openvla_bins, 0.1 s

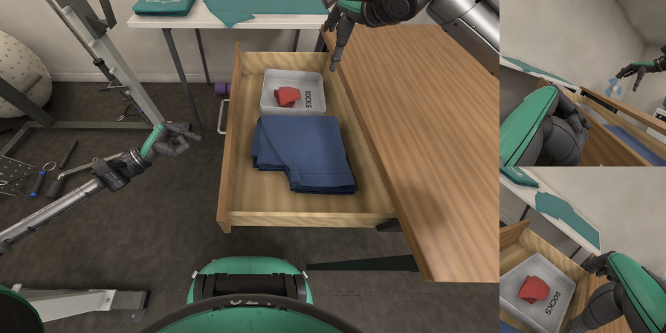R 199 -296 427, 0 20 98, -1 -98 20, 96, tips 15 -10 124, 21 104 125, 4 104 125, -12 105 122, -27 100 105. L -142 -74 466, 97 4 24, -3 100 -5, 0, tips 21 -44 81, 17 -48 125, 6 -44 74, -10 -40 66, -22 -39 60. Base. Head 0 46. Camera 1185, 0 -51 -86

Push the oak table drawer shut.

134 135 116 131 127 129 255 128 128 128 128 128 128 128 128 128 128 128 128 128 128 128 132 132 135 128 128 128 0 128 128 128 128 128 128 128 128 128 128 128 128 128 128 128 128 128 128 128 128
